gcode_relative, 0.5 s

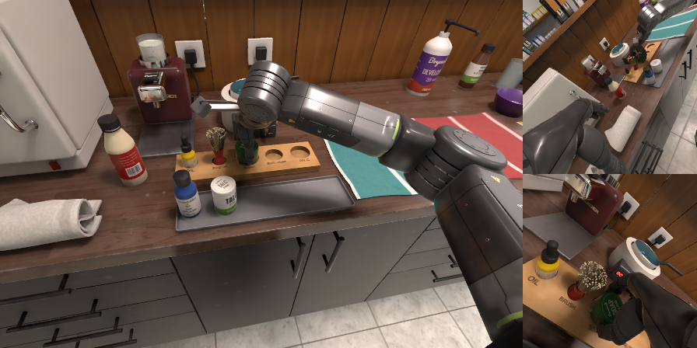R 585 -81 956, 0 0 -100, 100 1 0, 49, tips 15 15 124, 24 78 125, 7 79 125, -10 43 56, -22 42 51. L 353 337 1153, 0 0 -100, -88 47 0, 96, tips 15 12 123, 21 -106 124, 4 -106 125, -13 -107 122, -28 -104 102. Base. Head -11 39. Camera 121 -15 1330, 70 -16 -70, -20 -98 2

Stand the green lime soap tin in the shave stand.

T1 G91 G1 X0.3 Y-0.6 Z-4.1 A0.0 B0.0 C0.0 S33.8
T1 M100 (thumb) 1.0 1.4 -0.7
